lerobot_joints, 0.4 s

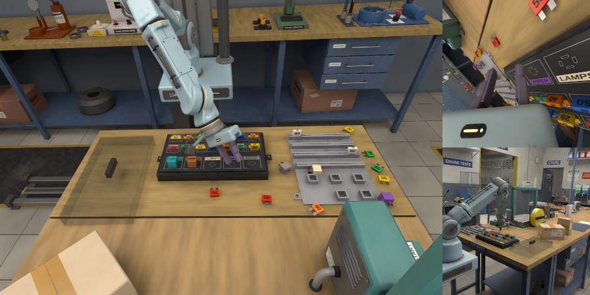R joints 11 52 33 100 -45 3 -99, 663 185 940, 43 43 -79, -42 -68 -60, 34. Torso joints 585. Base. Camera 1229 185 1485, -75 -3 -66, 1 100 -5
{"j1.pos": 10.9, "j2.pos": 52.1, "j3.pos": 33.1, "j4.pos": 100.4, "j5.pos": -44.9, "j6.pos": 3.4, "j7.pos": -98.9, "grip.pos": 48, "t1.pos": 584.7, "forward.pos": 0.0, "left.pos": 0.0, "turn_left.pos": 0.0}

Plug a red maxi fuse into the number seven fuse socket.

{"j1.pos": 0.3, "j2.pos": 55.7, "j3.pos": 28.7, "j4.pos": 87.3, "j5.pos": -40.2, "j6.pos": 17.0, "j7.pos": -90.7, "grip.pos": 48, "t1.pos": 584.7, "forward.pos": 0.0, "left.pos": 0.1, "turn_left.pos": 0.0}
